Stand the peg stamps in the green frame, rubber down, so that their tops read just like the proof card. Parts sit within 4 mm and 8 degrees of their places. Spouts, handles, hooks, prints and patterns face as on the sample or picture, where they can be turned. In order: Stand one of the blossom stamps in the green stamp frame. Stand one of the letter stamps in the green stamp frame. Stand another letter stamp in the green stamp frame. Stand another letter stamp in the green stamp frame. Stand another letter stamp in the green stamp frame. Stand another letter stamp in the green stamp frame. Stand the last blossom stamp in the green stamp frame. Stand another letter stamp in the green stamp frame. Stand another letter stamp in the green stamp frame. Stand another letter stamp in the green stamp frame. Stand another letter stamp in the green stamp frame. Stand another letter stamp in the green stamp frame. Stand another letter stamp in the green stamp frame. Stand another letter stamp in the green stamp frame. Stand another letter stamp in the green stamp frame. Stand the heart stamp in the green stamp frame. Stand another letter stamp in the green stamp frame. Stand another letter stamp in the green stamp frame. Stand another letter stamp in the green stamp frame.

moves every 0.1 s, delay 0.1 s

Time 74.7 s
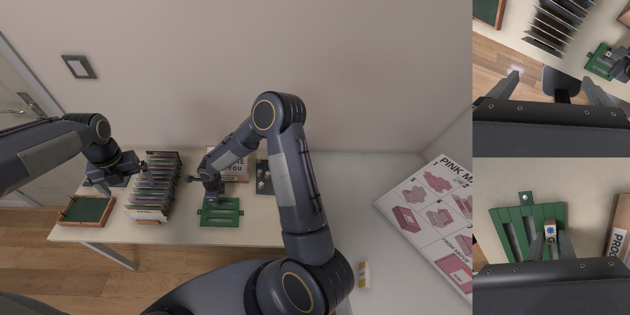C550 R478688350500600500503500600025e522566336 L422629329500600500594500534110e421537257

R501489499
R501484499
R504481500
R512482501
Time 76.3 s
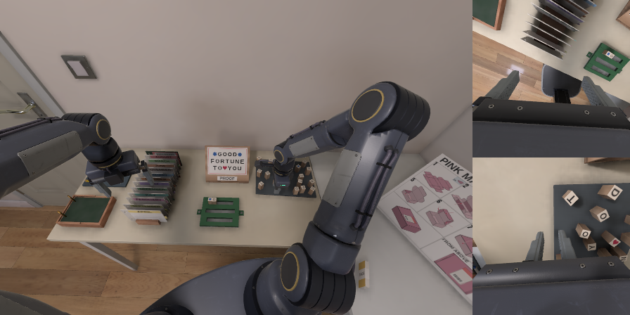C550 R548679360499600500500500600025e572556321 L421629329500600500594500534110e421537258

R541502506501499499500
R524502503
R511501501
hold
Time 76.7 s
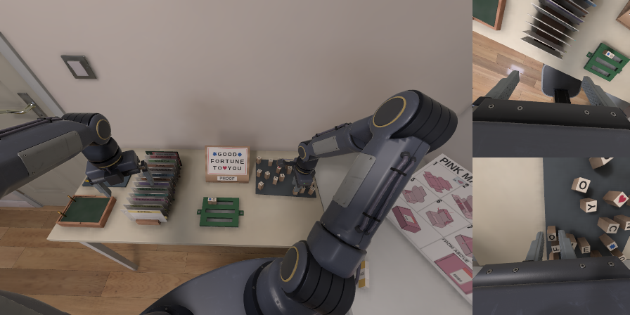C550 R564681363500600500499500600025e577558319 L421629329500600500594500534110e421537258

R500499499
R500499499
hold
R500501499
R500505499
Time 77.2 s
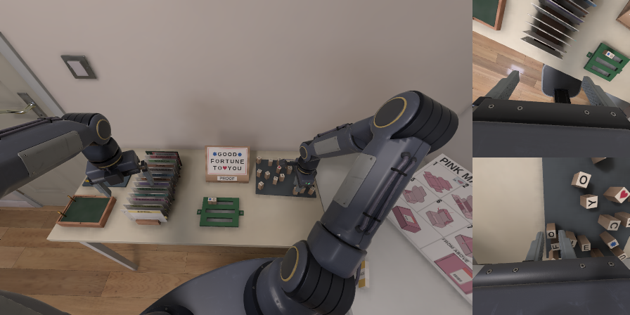C550 R564681363500600500499500600025e577558319 L421629329500600500594500534110e421537258

R499510499
R499513499
R499512499
R500509499
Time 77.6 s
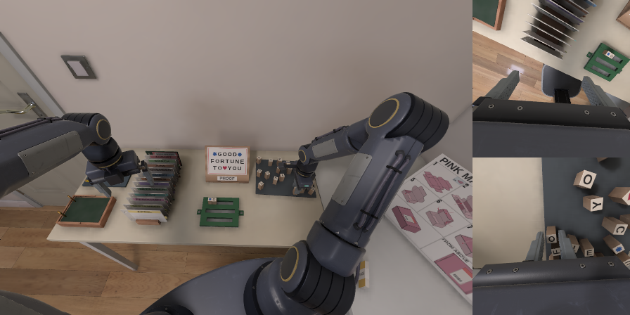C550 R564686363500600500499500600025e577561322 L421629329500600500594500534110e421537258

R500506499
hold
hold
hold
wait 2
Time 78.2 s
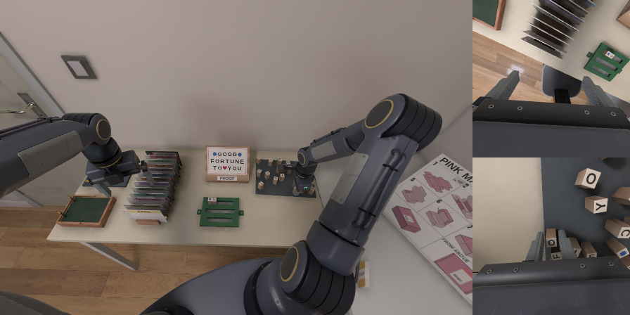C550 R564688363500600500499500600025e577562324 L421629329500600500594500534110e421537258

R499499499
hold
hold
hold
R500499499500500500475
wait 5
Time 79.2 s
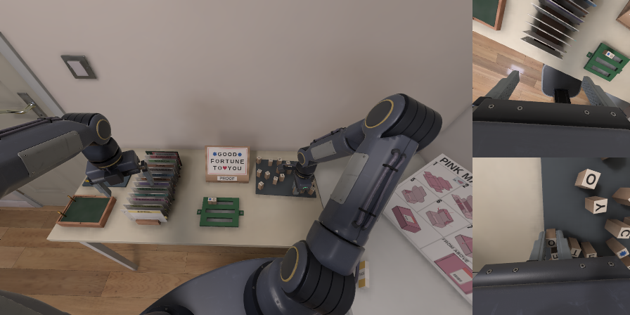C550 R564688363500600500499500600016e577562324 L421629329500600500594500534110e421537258

R499496499
R499490499
R499481499
R500473499
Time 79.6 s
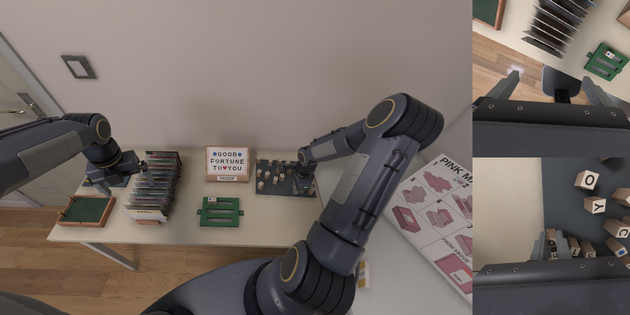C550 R564685363500600500499500600016e577560321 L421629329500600500594500534110e421537258

R495470498500502500500
R486471497500507500500
R472478495500516500500e489487492
R457487493499526500500e482491501
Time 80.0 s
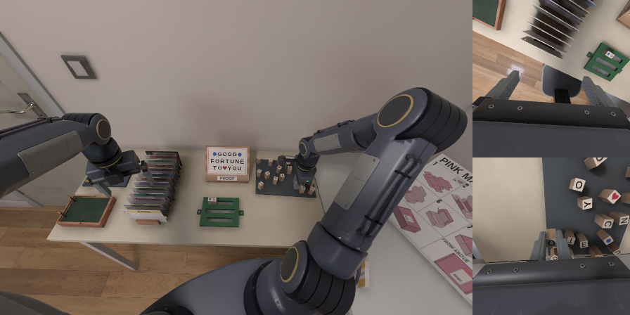C550 R560673362500600501507499600016e574553315 L421629329500600500594500534110e421537258

R445495491499532500500
R439498490500535500500
R437499489500537500500
R437499489500538501500
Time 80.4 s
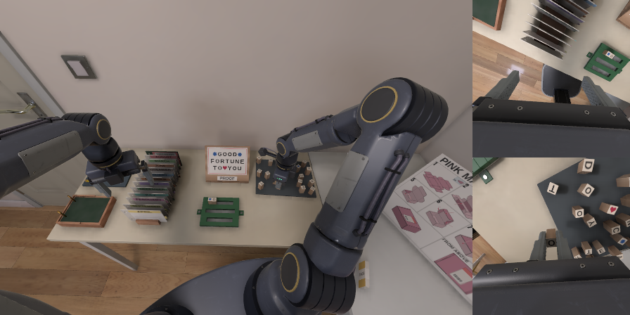C550 R536671359500600500552500586016e561550319 L421629329500600500594500534110e421537258

R436499489500539501500
R436499489500538500500
R435501490500538500500
R438503490500537500500
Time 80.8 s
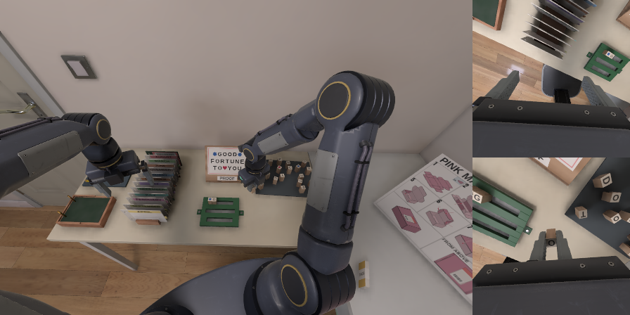C550 R509671354501600500589500545016e541550323 L421629329500600500594500534110e421537258

R444508491501534500500
R456515492501526500500
R472521495500517501500
R487524497500509501500
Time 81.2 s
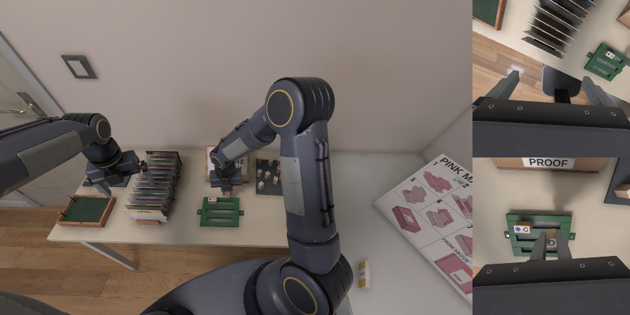C550 R488676351501600500600499503016e522554324 L422629329500600500594500534110e421537258

R496521499
R500514499
R501508499
hold
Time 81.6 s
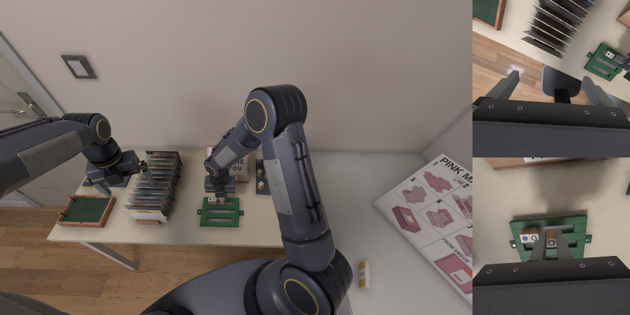C550 R485684350500600500600500498016e518558327 L422629329500600500594500534110e421537257

hold
hold
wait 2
R501500500500501500500
hold
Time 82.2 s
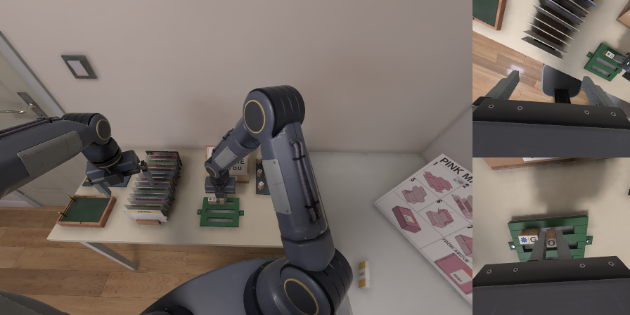C550 R486684351500600500600500498016e518558327 L422629329500600500594500534110e421537258

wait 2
R501500499
R501501499
R501503499
R501505499
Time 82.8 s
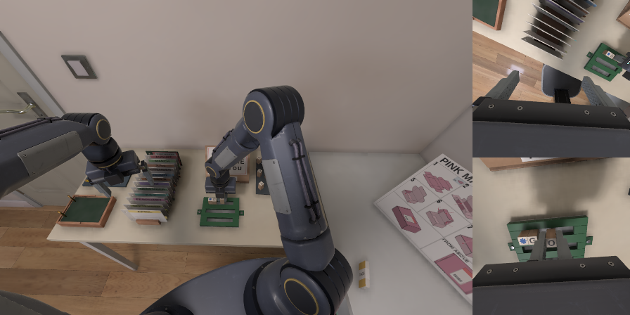C550 R486685351500600500600500497016e517559328 L422629329500600500594500534110e421537258

R500505499
R500503499
R500503500
R501504499
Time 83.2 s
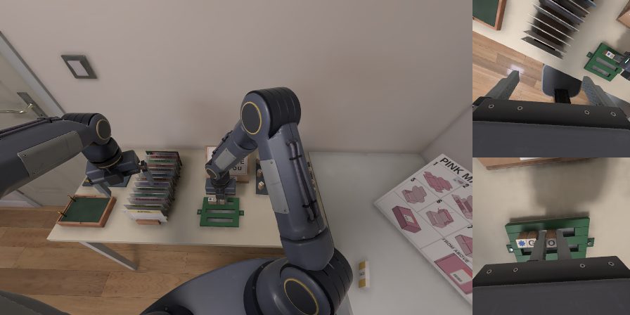C550 R486687351500600500600500497016e516560328 L422629329500600500594500534110e421537258

R501504499
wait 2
R500500500500500500510
R500500500500500500509
hold
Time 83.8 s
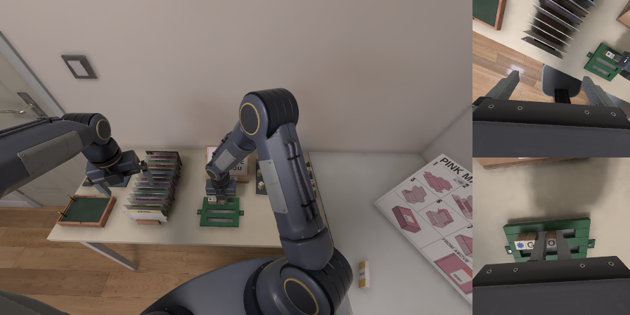C550 R486688351500600500600500497016e516561329 L422629329500600500594500534110e421537258

hold
R500499499
R500495499
R501491499
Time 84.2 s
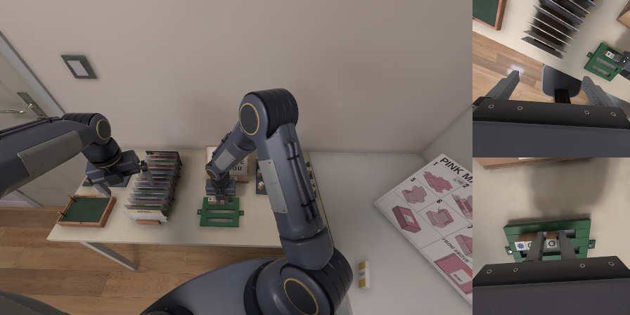C550 R486688350500600500600500497025e516560329 L422629329500600500594500534110e421537257

R501486499
R502482499
R506481502
R514483505500502500500
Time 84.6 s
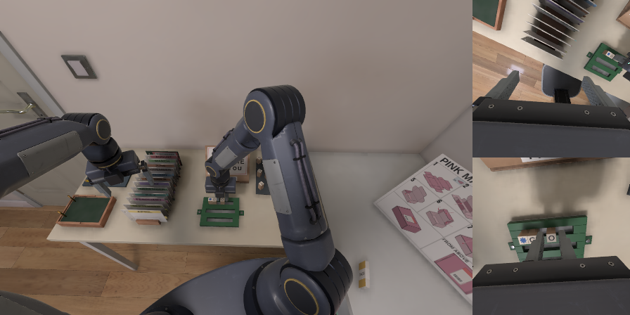C550 R486682351500600500600500497025e520556326 L422629329500600500594500534110e421537258

R528490511500504500500
R542495516500506500500
R550498520500508500500e535499506
R554499522500508500500
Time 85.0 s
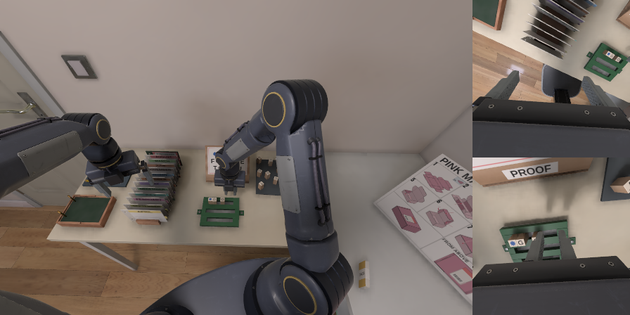C550 R499678356500600500600500491025e532554327 L422629329500600500594500534110e421537258

R555500522500508500500
R553501521500508500500
R554501522501508500500
R553502521500508500500
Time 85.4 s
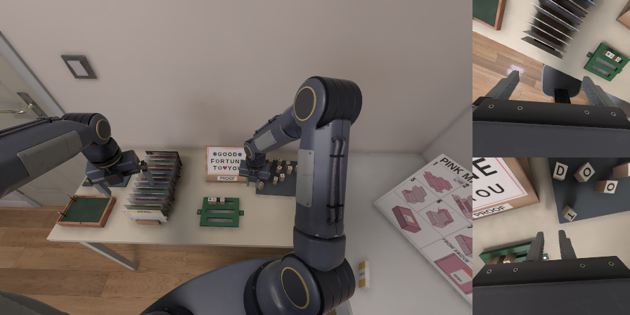C550 R523679366500600500598500479025e546555328 L421629329500600500594500534110e421537257

R548503519500507500500
R540504516500506499500
R526503510501504499500
R513501505501502500500
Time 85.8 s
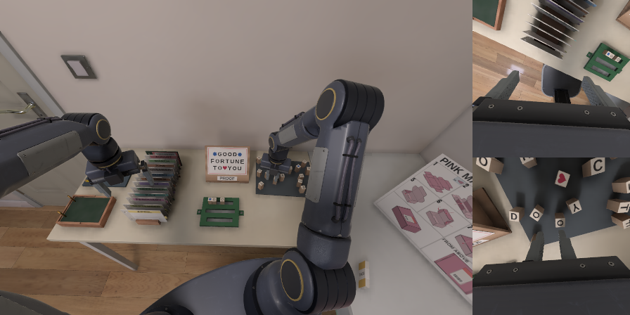C550 R542680374500600500595500469025e554558330 L421629329500600500594500534110e421537257

R505499501500501500500
hold
R500500499
hold
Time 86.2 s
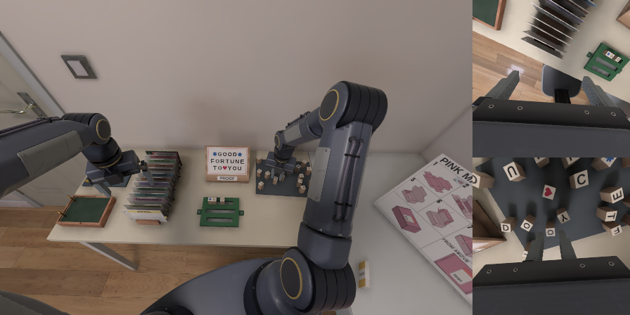C550 R544681375500600500595500468025e555558330 L421629329500600500594500534110e421537257

hold
hold
R499499499
hold
R499499499
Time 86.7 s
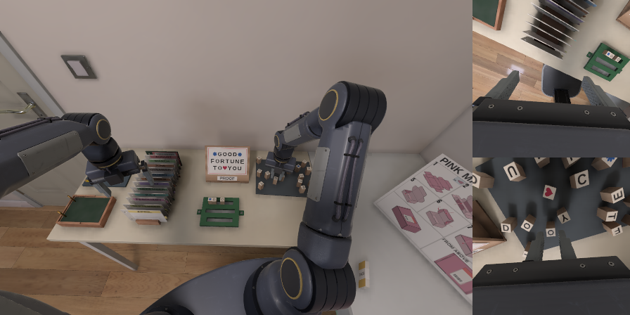C550 R544681375500600500595500468025e555558330 L421629329500600500594500534110e421537257

hold
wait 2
R500503499
R500507498
R500512499
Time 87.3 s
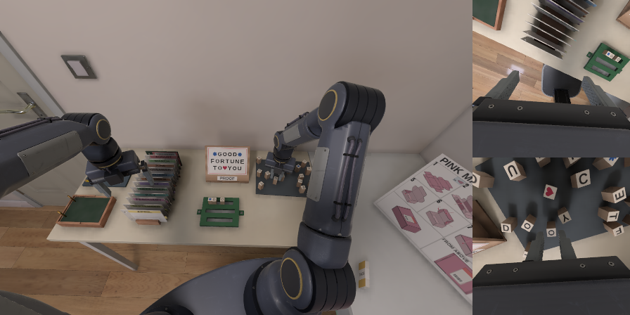C550 R544682375500600500595500468025e555559331 L421629329500600500594500534110e421537257

R500513499
R500511499
R500508499
hold
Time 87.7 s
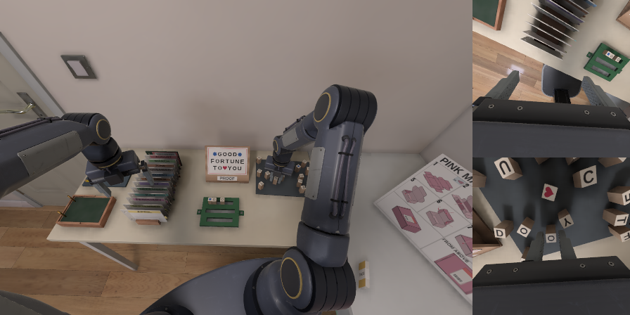C550 R544687375500600500595500468025e554562334 L421629329500600500594500534110e421537257

hold
hold
R500499499501500500475
hold
R500499499500500500500
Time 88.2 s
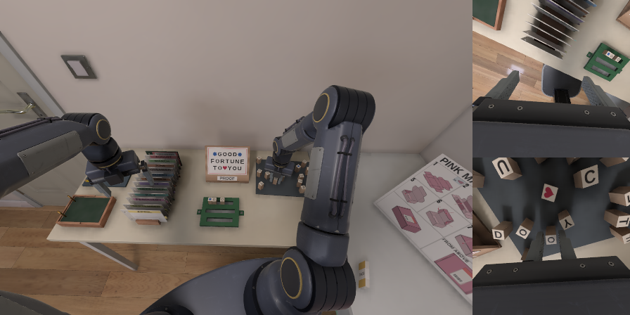C550 R544688375500600500595500468025e554563334 L421629329500600500594500534110e421537257

hold
hold
hold
R500498499
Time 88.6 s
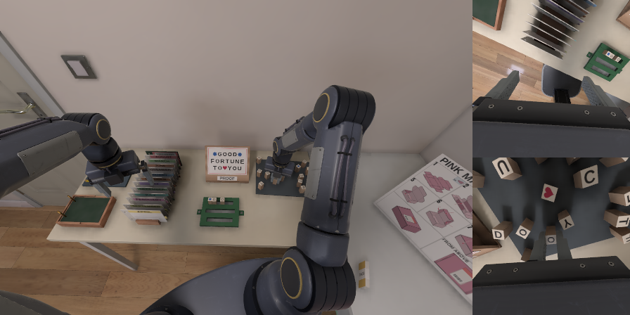C550 R544688375500600500595500468016e554563334 L421629329500600500594500534110e421537257

R500493499
R499486499
R499477499
R498471498500499500500
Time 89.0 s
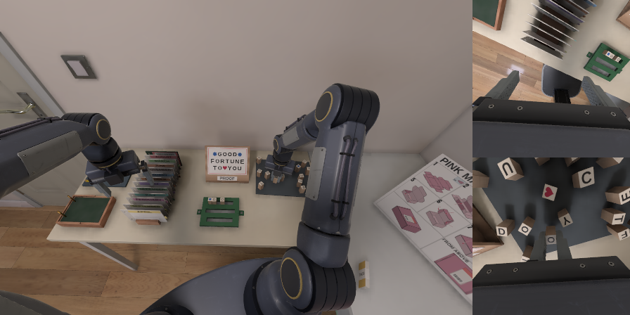C550 R543682375500600500595500468016e554559331 L421629329500600500594500534110e421537257

R493470495500493500500
R485473492500484500500
R471482486500471500500
R459492480500459500500
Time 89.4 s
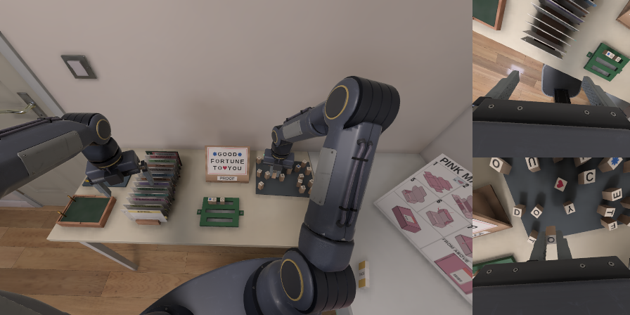C550 R537672372500600500600500491016e554553324 L421629329500600500594500534110e421537258

R452497477500451500500e493498500
R450499475500448500500e492501503
R450499474500448500500
R449500475500448500500
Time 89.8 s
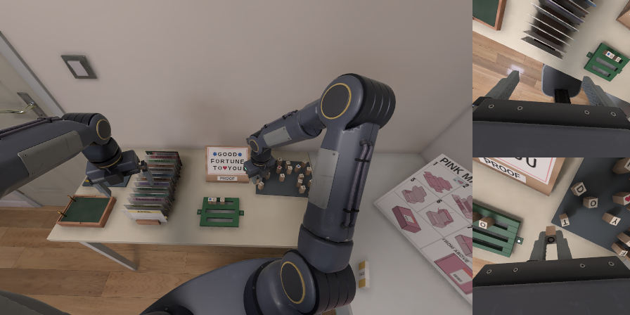C550 R516671361500600500579500562016e550552324 L421629329500600500594500534110e421537258

R448502475500448500500
R452505476500451500500
R461512479500459500500
R471519484500470501500
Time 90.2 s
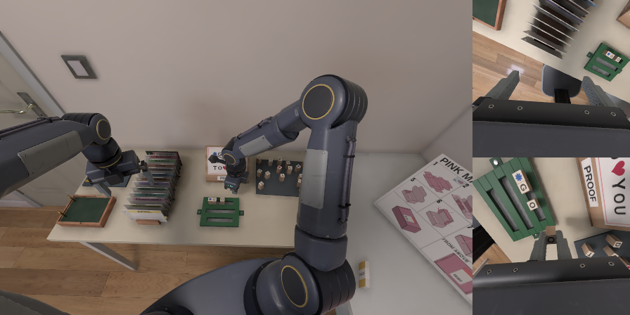C550 R496674352501600500519500598016e542555329 L422629329500600500594500534110e421537258

R483523491500482501500
R493522497500493500500
R499518499
R500512499
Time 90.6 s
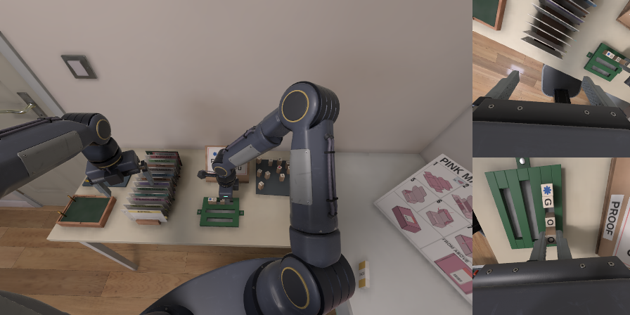C550 R491683349500600500502500600016e535561334 L422629329500600500594500534110e421537257

hold
hold
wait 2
R501500500
R502500500
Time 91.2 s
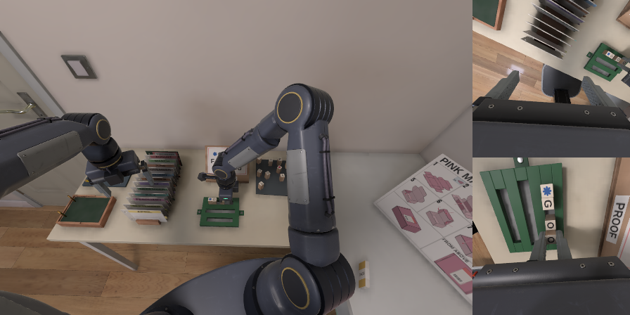C550 R491684350500600500503500600016e535562335 L422629329500600500594500534110e421537257

hold
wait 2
R500500499
R499502499
R499504499
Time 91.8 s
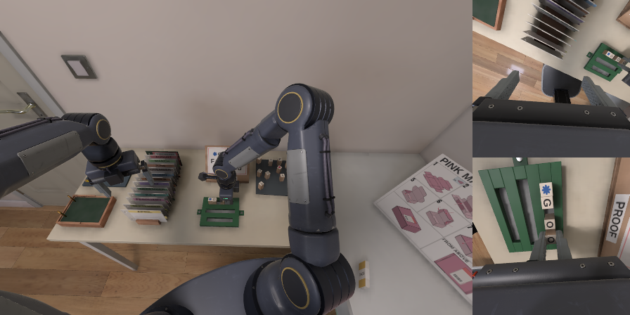C550 R491685350500600500503500600016e534562335 L422629329500600500594500534110e421537258

R499505500
R500504500
R500503499
R499503499
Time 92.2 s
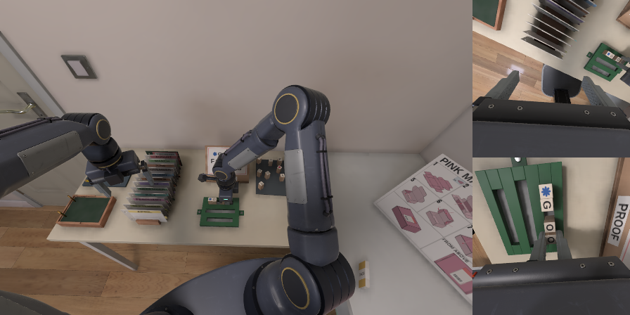C550 R491687350500600500503500600016e533564336 L422629329500600500594500534110e421537258

R497503499
R496502499
R496501499
R495500499
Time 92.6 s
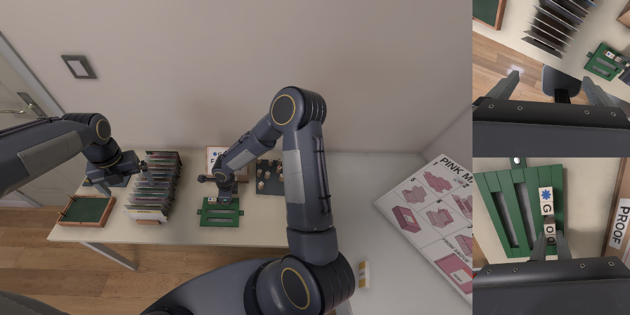C550 R490688350500600500503500600016e532565337 L422629329500600500594500534110e421537257

R495500499
R494500500
R494500500
R496500499
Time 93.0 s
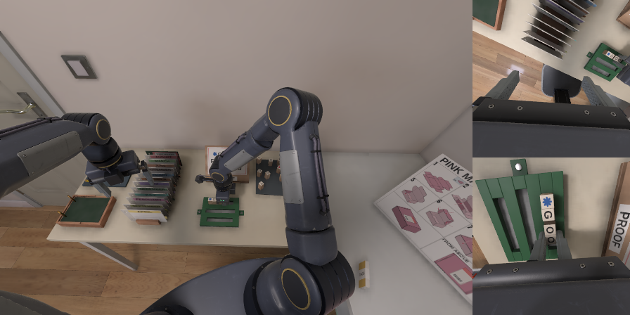C550 R487688350500600500503500600016e530565337 L422629329500600500594500534110e421537257

R498500499
hold
hold
R500500499500500501510
R500500499500500501509
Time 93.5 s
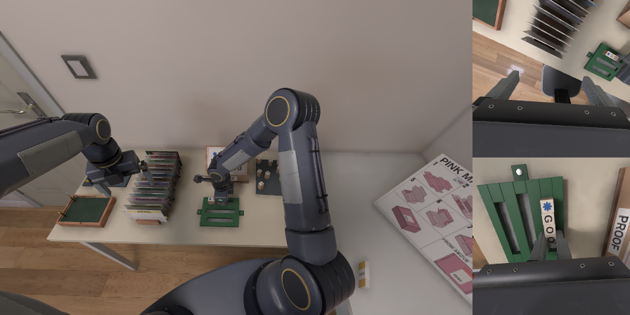C550 R487688350500600500503500600016e530566337 L422629329500600500594500534110e421537258

hold
hold
hold
hold
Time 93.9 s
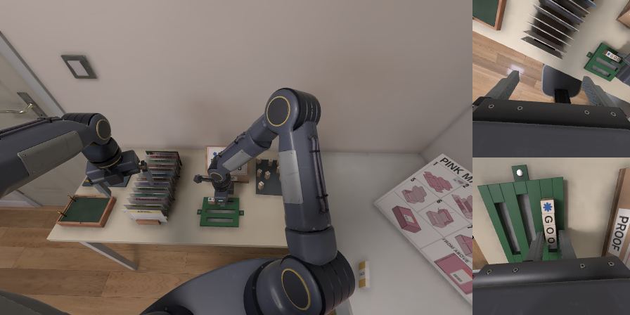C550 R487689350500600500503500600025e530566337 L422629329500600500594500534110e421537257

R501497500
R501494500
R500489499
R500483499
R503481502500501500500
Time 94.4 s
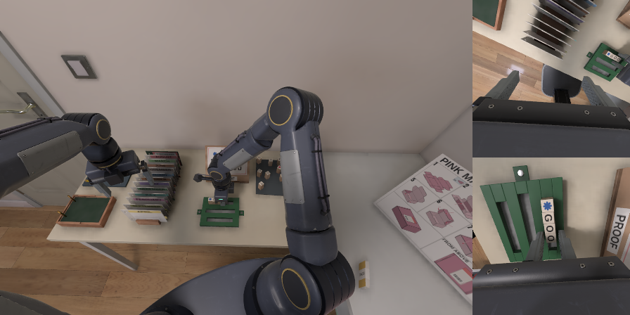C550 R486685350499600500503500600025e532563335 L422629329500600500594500534110e421537257

R509482506500503500500
R519486515500507500500
R531492526500511500500
R541497535500515499500
